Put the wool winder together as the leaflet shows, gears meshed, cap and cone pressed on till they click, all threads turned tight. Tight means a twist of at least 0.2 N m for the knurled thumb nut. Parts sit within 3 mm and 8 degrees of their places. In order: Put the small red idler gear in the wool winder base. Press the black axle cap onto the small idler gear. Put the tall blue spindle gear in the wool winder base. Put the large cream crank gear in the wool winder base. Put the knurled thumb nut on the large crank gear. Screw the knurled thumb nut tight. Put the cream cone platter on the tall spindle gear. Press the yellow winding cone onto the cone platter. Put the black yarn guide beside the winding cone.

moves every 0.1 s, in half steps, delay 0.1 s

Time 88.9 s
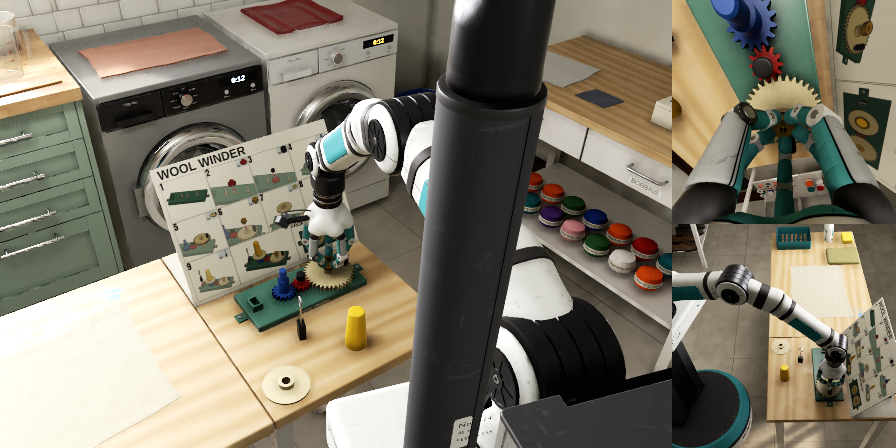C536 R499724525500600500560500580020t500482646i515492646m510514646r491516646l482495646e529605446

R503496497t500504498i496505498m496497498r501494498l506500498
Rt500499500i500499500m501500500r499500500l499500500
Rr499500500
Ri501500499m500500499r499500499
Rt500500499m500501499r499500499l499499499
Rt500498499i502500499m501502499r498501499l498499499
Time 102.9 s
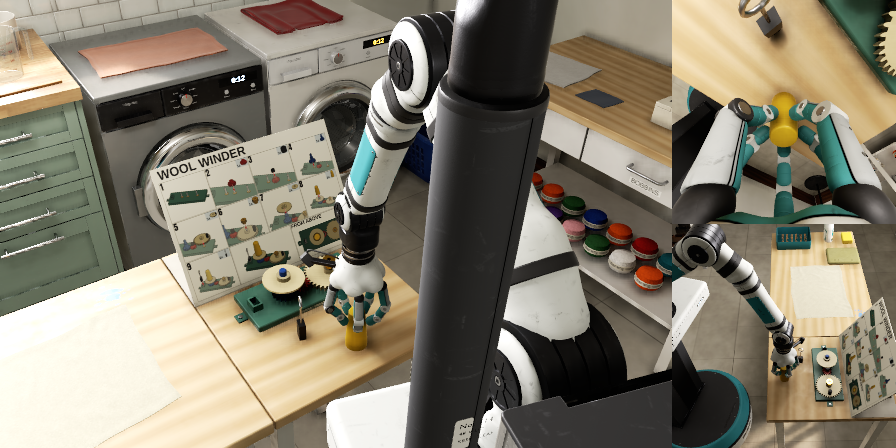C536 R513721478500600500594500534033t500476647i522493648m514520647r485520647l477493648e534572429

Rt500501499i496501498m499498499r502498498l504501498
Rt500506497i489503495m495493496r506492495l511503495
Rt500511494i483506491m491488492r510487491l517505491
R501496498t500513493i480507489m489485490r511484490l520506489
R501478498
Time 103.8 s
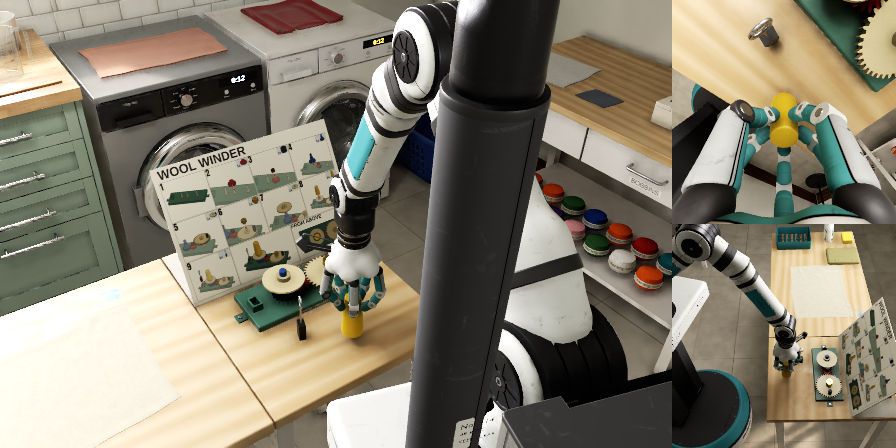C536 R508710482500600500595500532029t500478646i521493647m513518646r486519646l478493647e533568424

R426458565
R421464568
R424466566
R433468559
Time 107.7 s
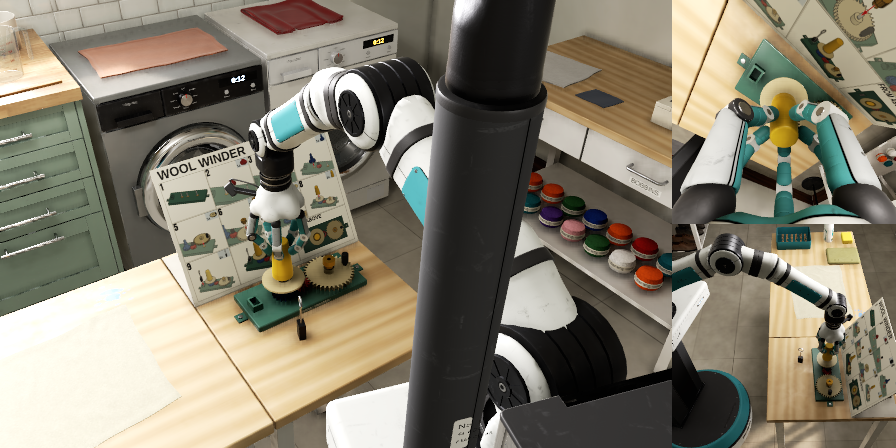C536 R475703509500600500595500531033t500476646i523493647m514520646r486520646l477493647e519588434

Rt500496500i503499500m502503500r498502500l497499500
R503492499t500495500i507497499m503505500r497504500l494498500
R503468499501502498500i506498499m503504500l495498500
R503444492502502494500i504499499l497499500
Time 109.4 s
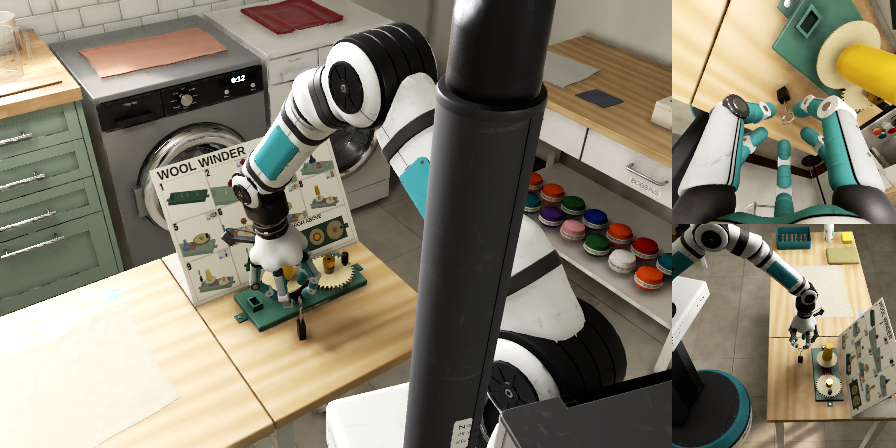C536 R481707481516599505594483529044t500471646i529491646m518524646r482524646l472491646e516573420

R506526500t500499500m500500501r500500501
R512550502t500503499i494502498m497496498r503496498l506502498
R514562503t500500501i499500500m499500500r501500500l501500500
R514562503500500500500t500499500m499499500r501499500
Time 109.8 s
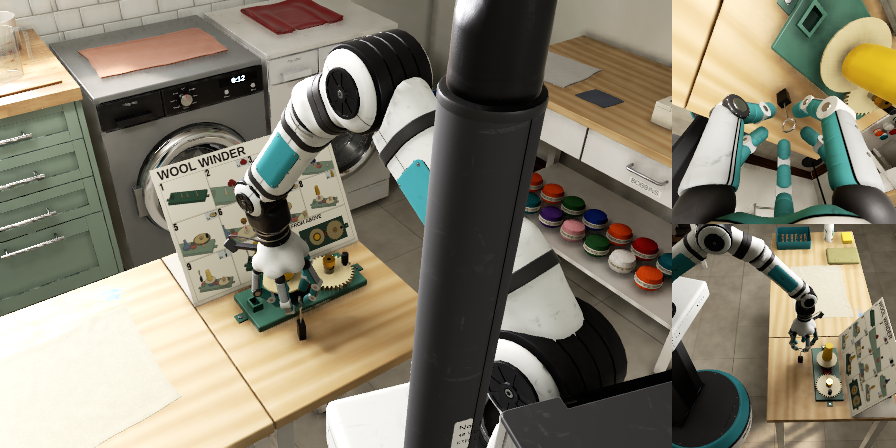C536 R483715481516599505594483529040t500472646i526492646m517523646r484523646l474492646e515579424

R513556500t500504499i494502498m496494498r504494498l506502498
R510546501t500501501i500500501m500500501r500500501l500500501
R508536501t500501500i498501500m499499500r501499500l502501500
R507526498t500506498i493502497m496494497r504494497l507502497
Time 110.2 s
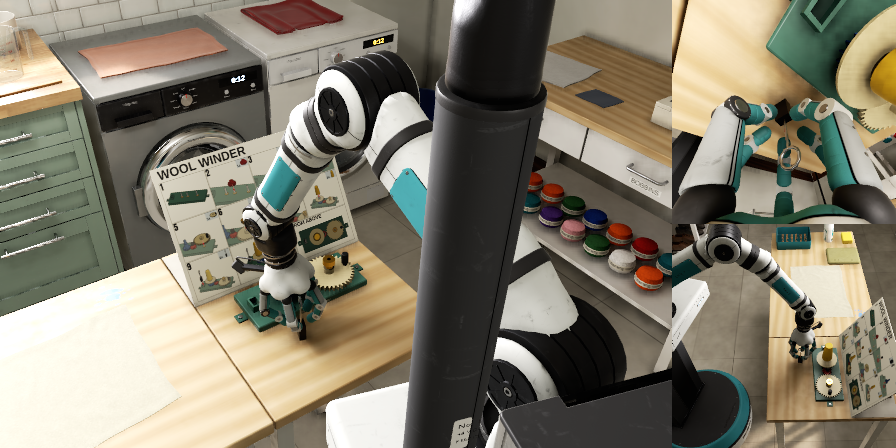C536 R485727482517599505594483529036t500473646i524492646m515521646r485521646l476492646e513586428

R505512498t500499500i502500501m501501501r499501501l498499501
R504502499t500499501i503499501l497499501
Rm503504502r497504502
hold
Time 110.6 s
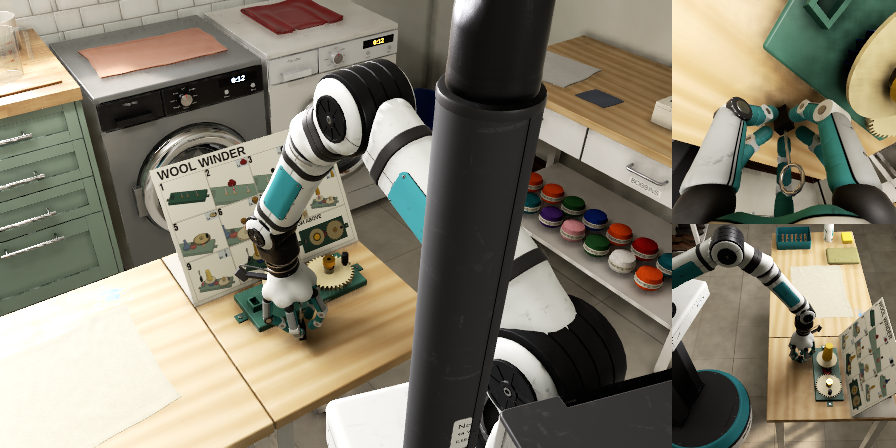C536 R485729482516599505594483529036t500474646i524492646m515521646r485521646l476492646e513587429

Rt500502500i499500500m499499500r501499500l501500500
Rt500505500i496501500m497496500r503496500l504501500
Rt500505500
R503500499t500505500i496501500m497496500r503496500l504502500
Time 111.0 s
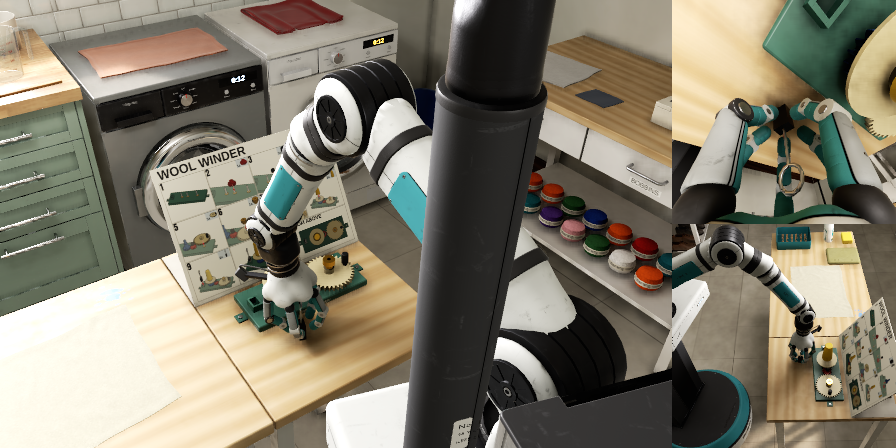C536 R485729482516599505594483529030t500477647i523493646m514519647r486519647l478492646e513587428

Rt500505500i496501500m497496500r503496500l504502500
Rt500505500i496501500m497496500r503496500l504502500
Rt500505500i496502500m497496500r503496500l504501500
Rt500505500i496502500m497496500r503496500l505501500
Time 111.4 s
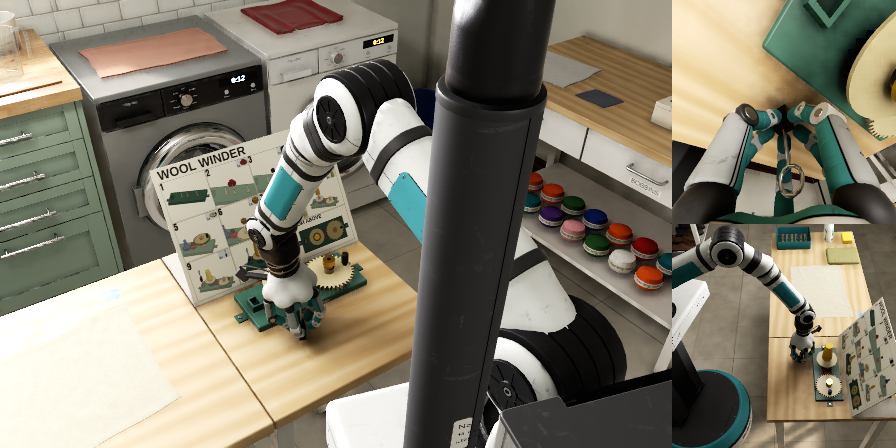C536 R485730482516599505594483529019t500483647i519494647m511515647r490515647l482494647e513587429

Rt500505500i495502500m497495500r503495500l505501500
Rt500506500i500500499m499499500r503495500l500500499
Rt500503498i495501497m497496497r503496497l505502497
Rt500506495i490503494m494492493r505492493l510503494
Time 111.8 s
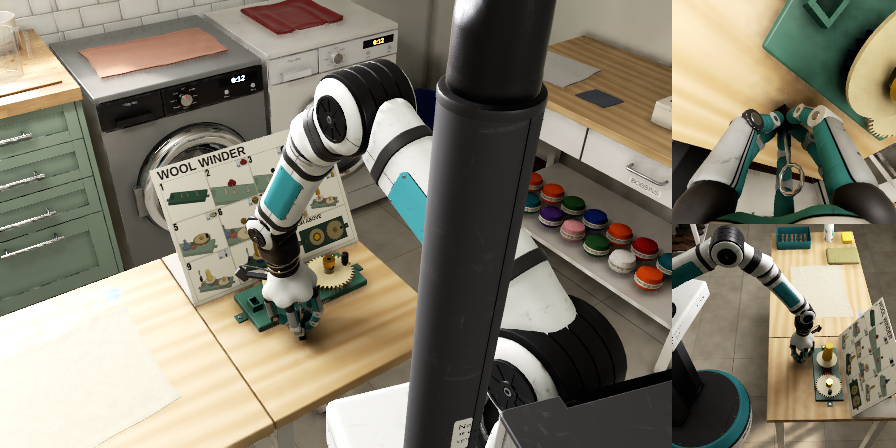C536 R485730482516599505594483529015t500486648i518494647m509514648r491513648l482495647e513587429

R501496498t500508494i486504493m492488492r507489491l514504493
R498478499500498500500i487504493m494490494r506490493
R494456498499494502500m496491495
R487432500499490504500t500509495i488504494r505491495
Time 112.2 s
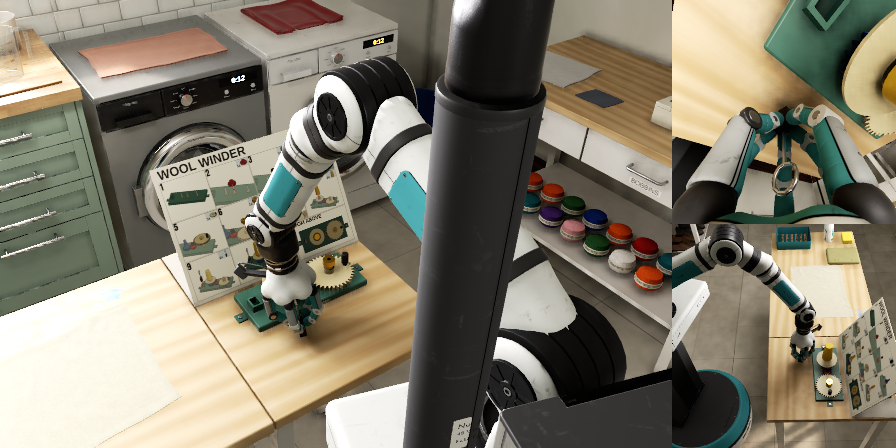C536 R484725482516599505594483531012t500486646i517495646m507512646r492512646l484495646e513584427

R479418505497488503500
R459420526497486503500
R439428546498484506500
R430444560498482506500
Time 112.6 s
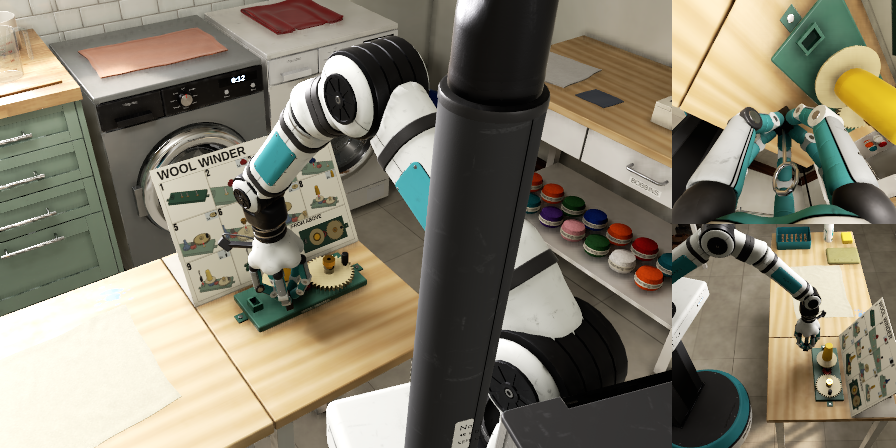C536 R475708487512599505590487542012t500486646i517495646m507512646r492512646l484495646e514579424

R429466562497484503500
R442504552498484506500m497491495r504490494l512503493
R460538537498486506500
R481554519499490504500
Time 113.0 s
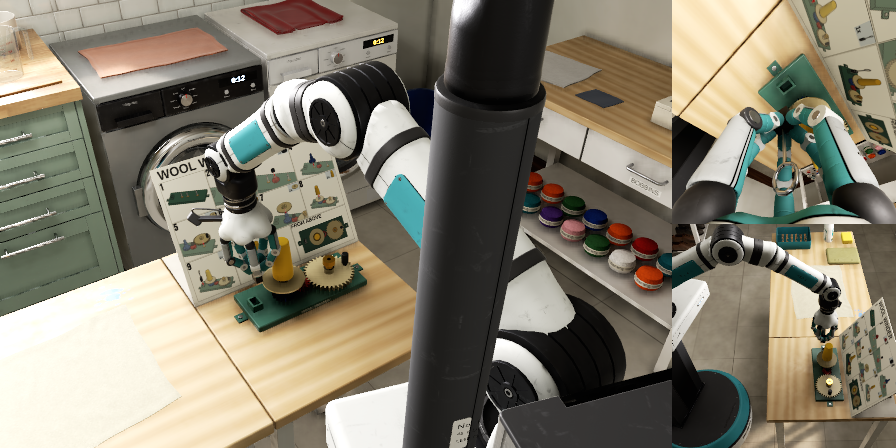C536 R461708499509600504585491552012t500486646i517495646m508512646r492511646l484495646e510591429

R496556505501492504500
R503544499501494504500
R504532499i487503493m498491496r503491495l512502494
R503518499501498503500
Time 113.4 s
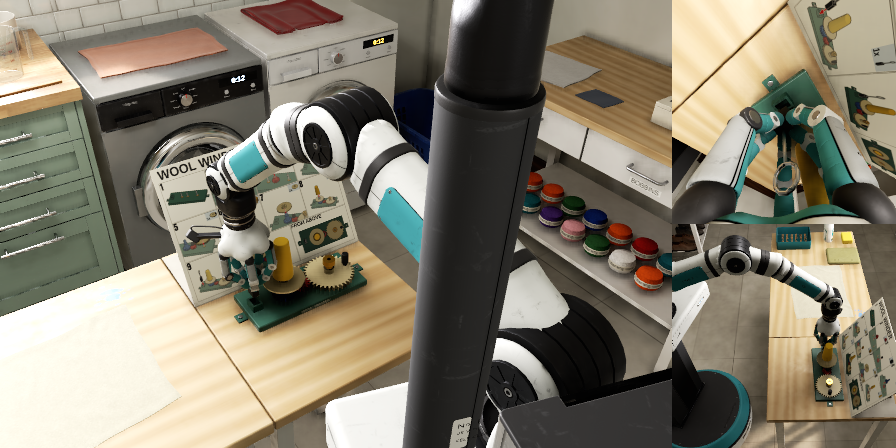C536 R460719500507600503582493556012t500486646i517494646m508511646r492511646l484495646e508598431

hold
hold
hold
R503498499
R504502499500502506500
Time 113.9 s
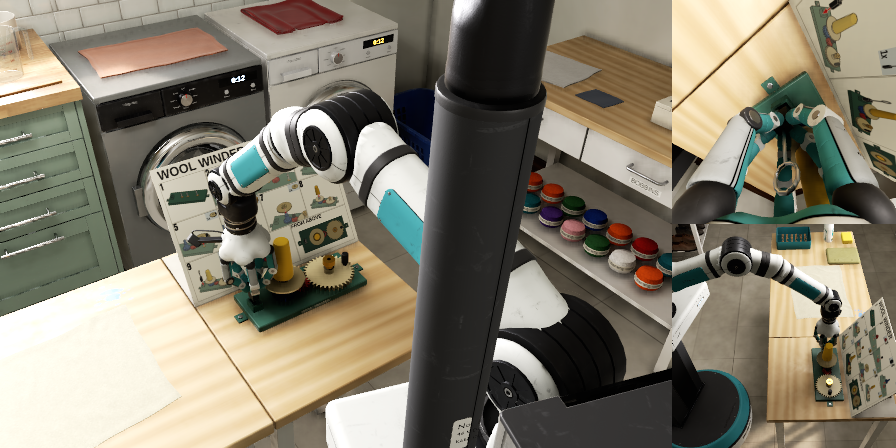C536 R460720500506600504582493557012t500486646i517494646m508511646r492511646l484495646e508598431

R509506499498504512500
R509506499499504510500i487504493m499491496r502491496
R504508499
R501508498
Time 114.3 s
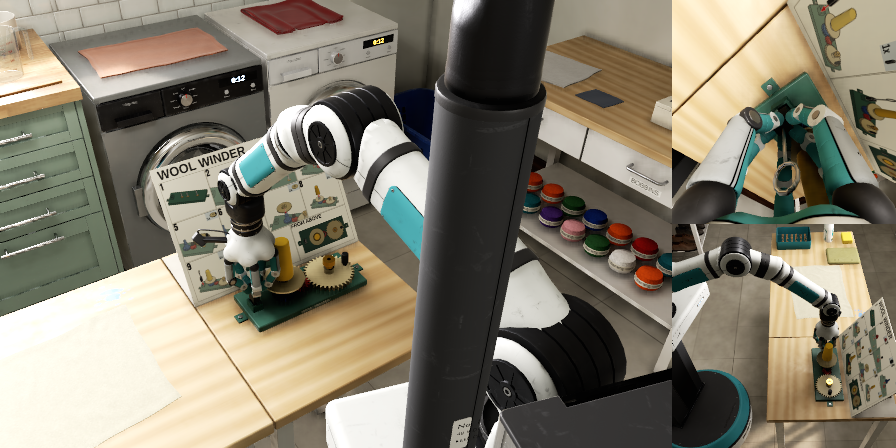C536 R461722500500600503584499555012t500486646i517494646m508511646r492511646l484495646e510598432

R501508498
R503508499
R503510499
R503510499
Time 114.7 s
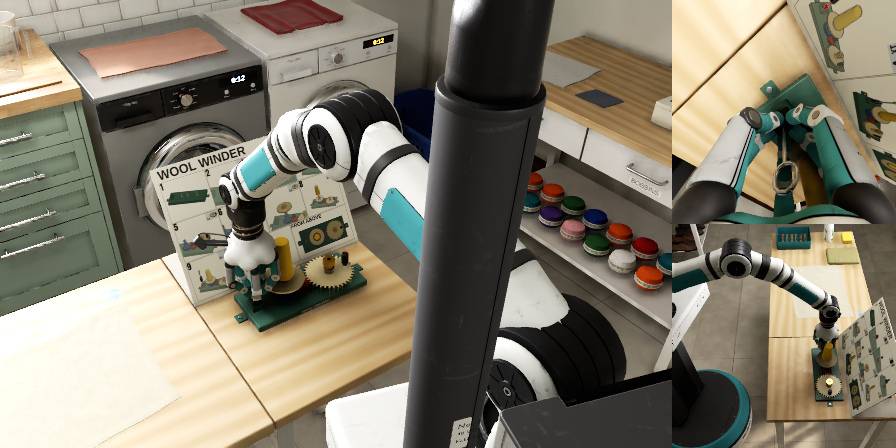C536 R461724500500600503584499555012t500486646i517494646m508511646r492511646l484495646e510599433

R503508499
R503508499
Rm500492497r501491496l513502494
hold
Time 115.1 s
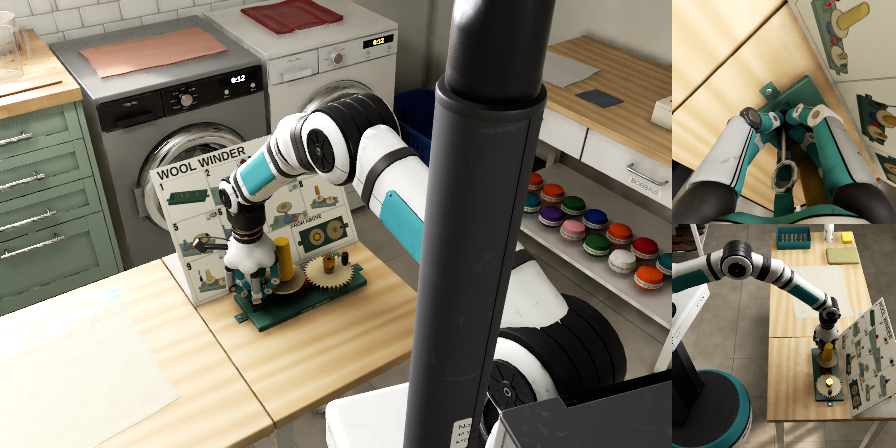C536 R461726500500600503584498555011t500486647i517494646m508511646r492511646l484494646e509600433

hold
hold
R503500499t500506497i492503496m500496498r501495498l508501496
R503496499t500501500i499500500m500499500r500499500l501500500
Rt500499500i501500500m500501500r500501500l499500500
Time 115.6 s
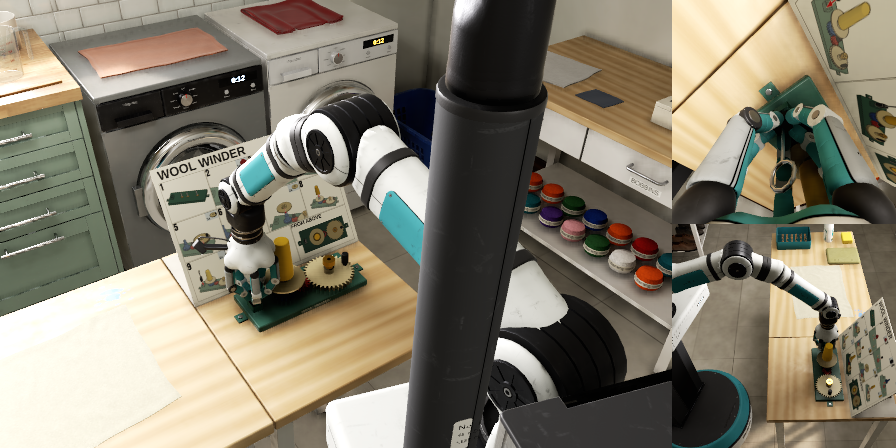C536 R461726500500600503584498555012t500485647i517494647m508511646r492511646l483494647e509600433

Rm501501500r499501500
Rt500500499i500500499l499500499
R504496499t500500499i501500499m501502500r499502500
Rt500497499i504499499m503504500r497504500l496499499
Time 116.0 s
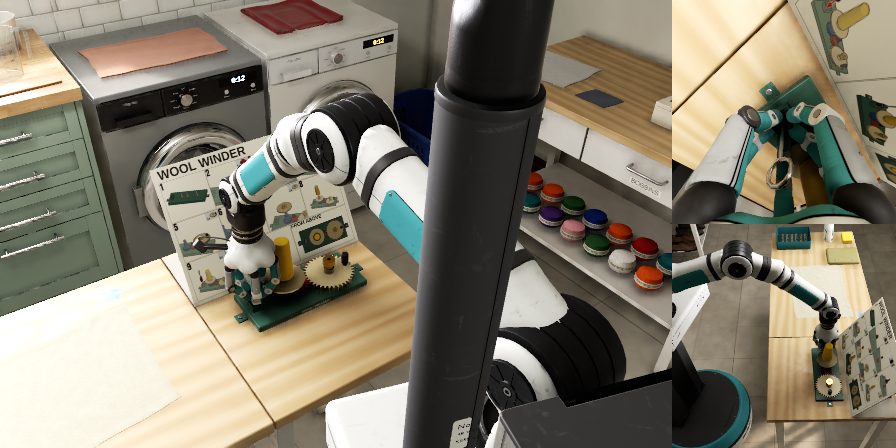C536 R461725500500600503584498555014t500483647i519493646m509511645r491511646l481493647e509600433

R503492499t500493499i506498500m505508501r494508501l495498500
R503474499i504499500m506509501r494509501l496499500
R503454499t500497500m505508501r495509501l499500500
R503430499i499501500m502503501r499503500l501501500
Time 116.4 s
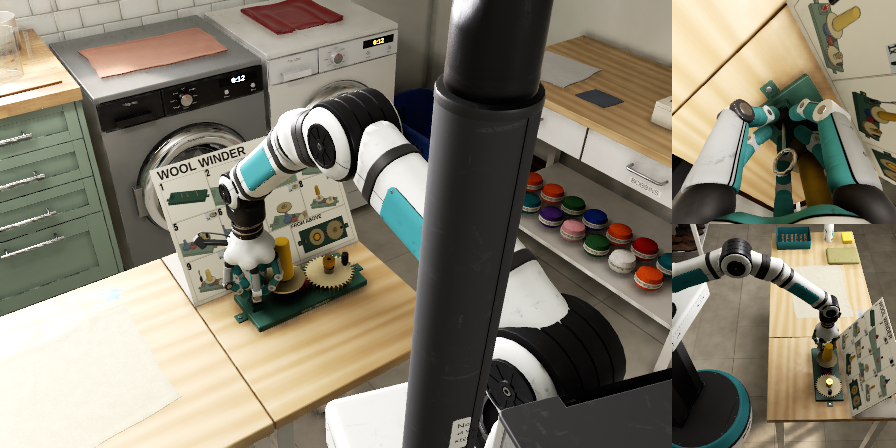C536 R461720500500600503584499555031t500477646i523492646m514519646r486519646l477492646e510596432

R503410499m499500500r501500500
R503400499m498498500r501498500
R503408499
R501444498
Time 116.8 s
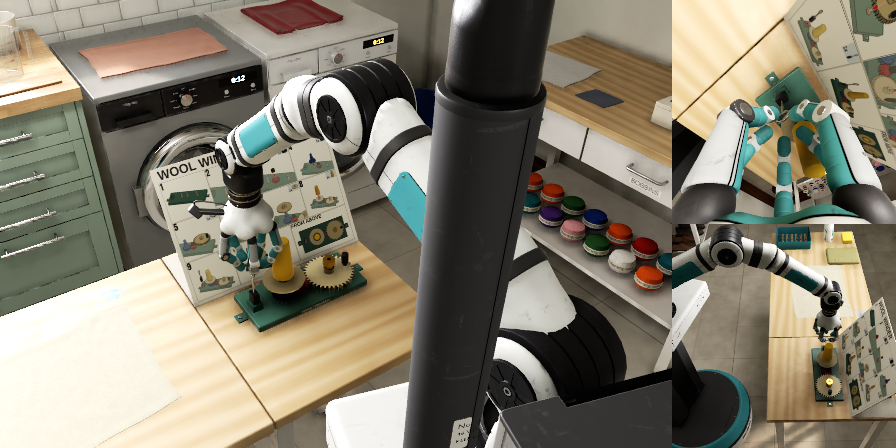C536 R461700500499600503584499555030t500477646i522493646m513519646r486519646l479493646e514585427

R501482498
R503498499
hold
R503490497t500498500i502499500m502502500r499502500l497499500
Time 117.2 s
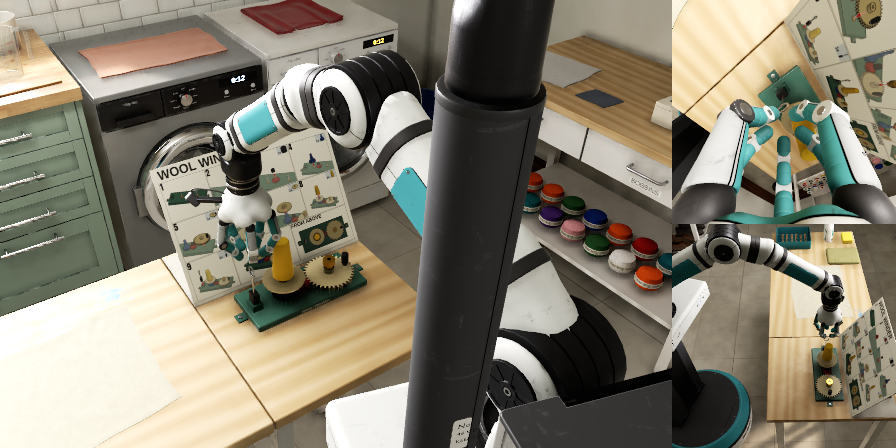C536 R461698500500600503584499555030t500477646i522493646m513518646r486518646l479493646e514584427

R505458498502500501500t500494500i505498500m504505500r497505500l494498500
R510424495504500501500t500491500i508497500m506508500r495507500l491497500
R525402490510502508500t500489500i510497500m507509500r494509500l490497500
R543400481517504512500t500489500i511496500m507509500r493510500l489496500
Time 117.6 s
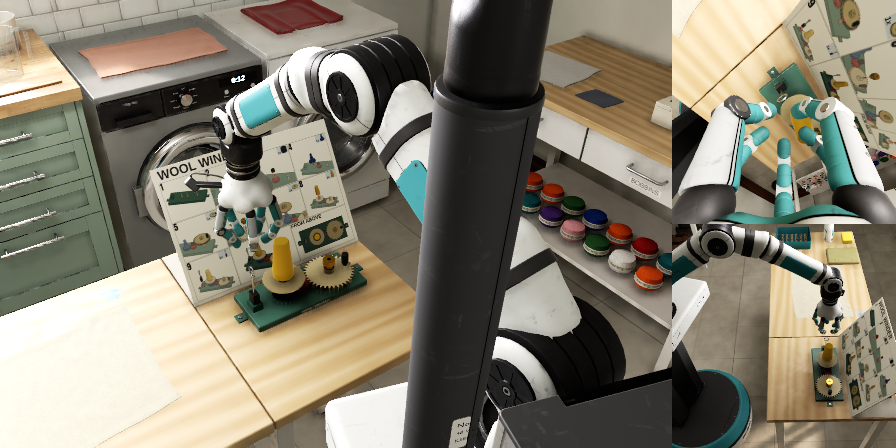C536 R463684499497600507584499554046t500468646i529490646m518525646r482525646l471491646e519573422

R555404477524506517500t500489500i512496500m507510500r493510500l489496500
R562414475528506518500t500489500i512496500m507510500r493510500l488496500
R567416473528508518500t500489500i512496500m507510500r493510500l488496500
R568414471529508519500t500489500i511497500m507509500r493509500l489496500
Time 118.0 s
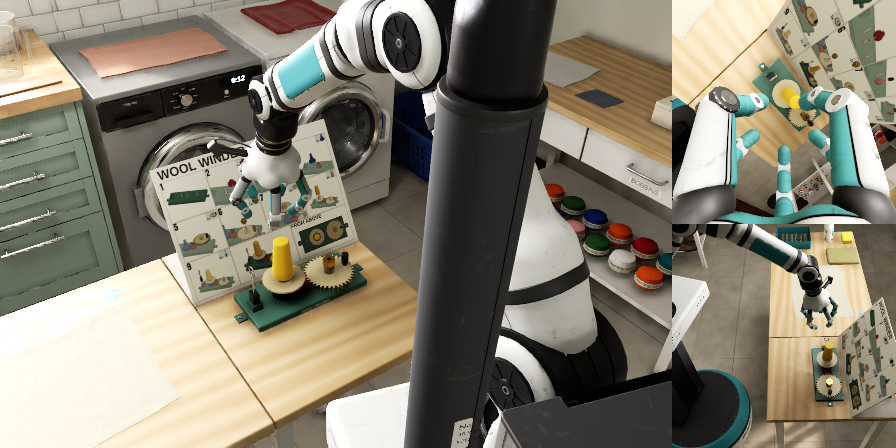C536 R476664494484595527587500550074t500454647i543486646m526536646r474536646l457486646e534553404

R567412473529508519500l492498500
R567412473529508519500
R564418474528508516500
R557428476527508514500
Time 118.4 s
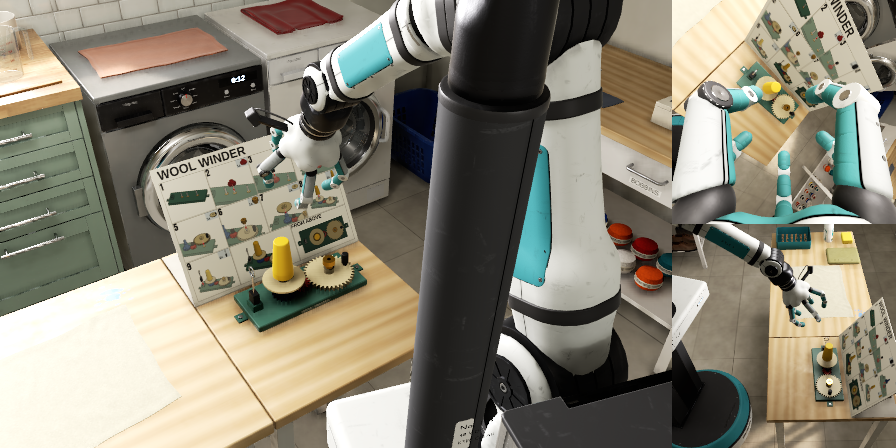C536 R490645489473583549589503545089t500447647i550484646m531542646r469542646l450484646e550542382

R547440481522506510500
R539450484518506509500
R524470492511504506500
R510490497
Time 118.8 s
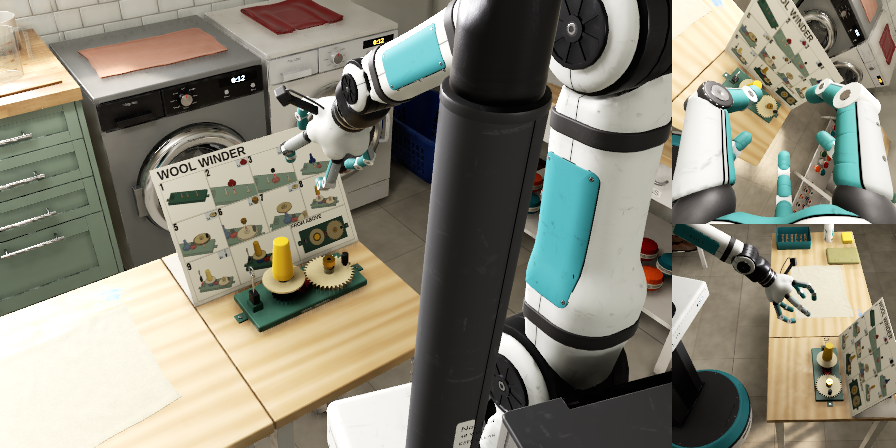C536 R498634486469573561591503541089t500447647i550484646m531542646r469542646l450484646e558540368

hold
hold
hold
hold
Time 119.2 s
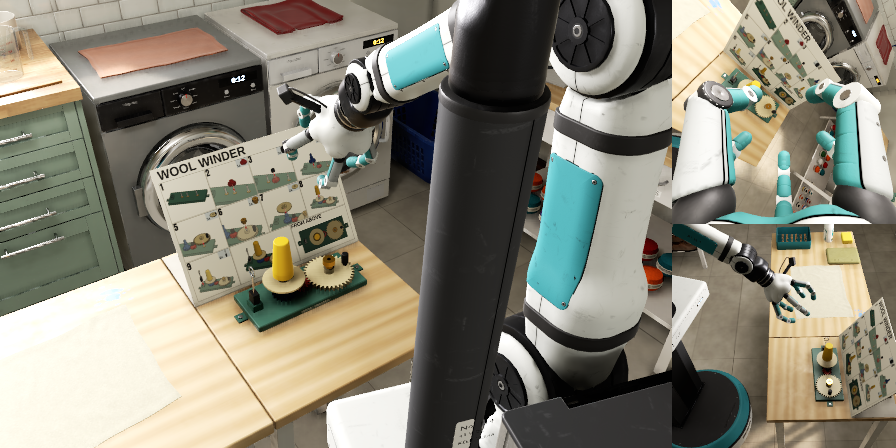C536 R498634487470573561591503541089t500447647i550484646m531542646r469542646l450484646e558540368

hold
hold
hold
hold
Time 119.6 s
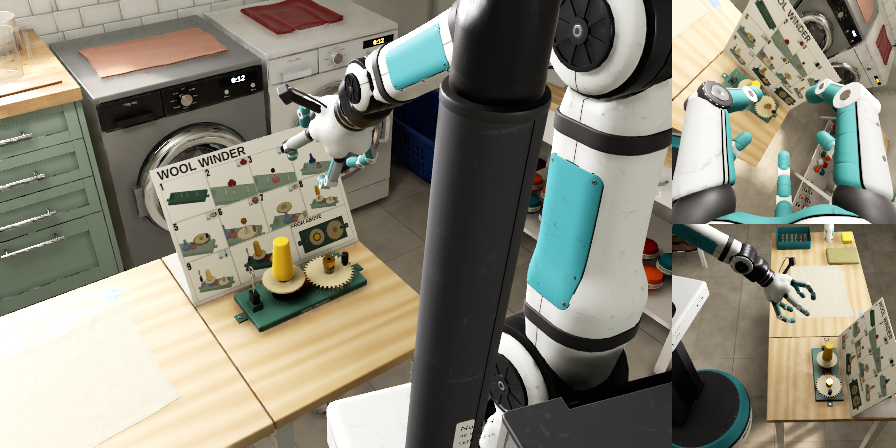C536 R498634487470573561591503541089t500447647i550484646m531542646r469542646l450484646e558540368

hold
hold
hold
hold
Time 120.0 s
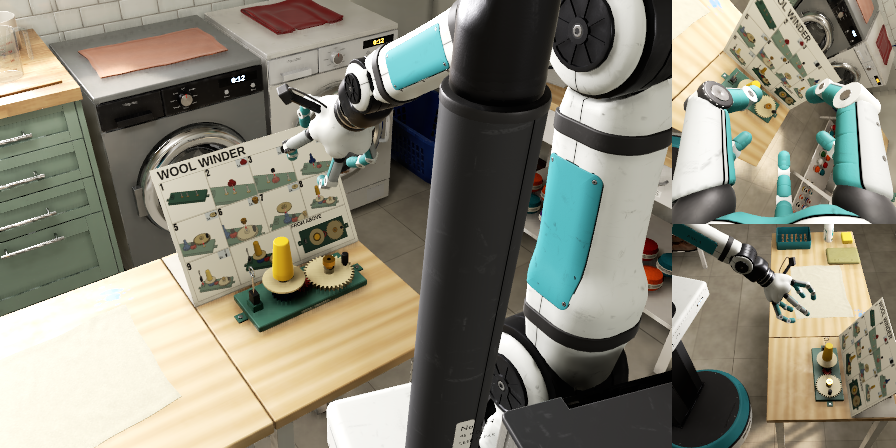C536 R498634487470573561591503541089t500447647i550484646m531542646r469542646l450484646e558540368

done
